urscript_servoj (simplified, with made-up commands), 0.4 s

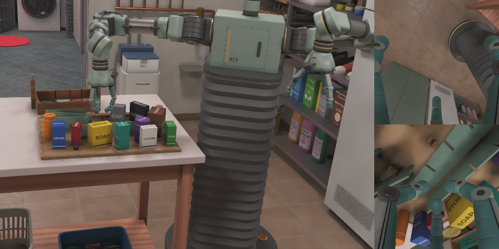R joints 116 94 -121 112 -121 97 130, 343 -510 987, 8 5 -100, 77 63 9, 27, tips 0 -22 146, 19 11 146, -19 11 146. L joints 111 43 -93 99 -116 123 -76, 487 230 1175, 0 0 -100, 0 -100 0, 142, tips 0 82 147, 71 -41 147, -71 -41 147. Torso joints 433. Base. Camera 2048 -7 1648, -92 -9 -37, -13 99 8
right: servoj([2.0176, 1.6334, -2.1038, 1.9557, -2.1198, 1.6887, 2.2670])
right: rq_move(206)
right: set_thumb([0.000, -0.022, 0.146])
right: set_index([0.019, 0.011, 0.146])
right: set_middle([-0.019, 0.011, 0.146])
left: servoj([1.9363, 0.7502, -1.6165, 1.7212, -2.0186, 2.1460, -1.3253])
left: rq_move(0)
left: set_thumb([0.000, 0.082, 0.147])
left: set_index([0.071, -0.041, 0.147])
left: set_middle([-0.071, -0.041, 0.147])
set_torso([0.433])
set_base([0.000, 0.000, 0.0000])

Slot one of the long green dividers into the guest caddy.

right: servoj([1.9749, 1.5373, -2.1011, 1.9739, -2.1315, 1.7187, 2.0467])
right: rq_move(205)
right: set_index([0.019, 0.011, 0.147])
right: set_middle([-0.019, 0.011, 0.147])
left: servoj([1.9365, 0.7505, -1.6161, 1.7222, -2.0185, 2.1462, -1.3245])
set_base([0.000, 0.000, -0.0002])
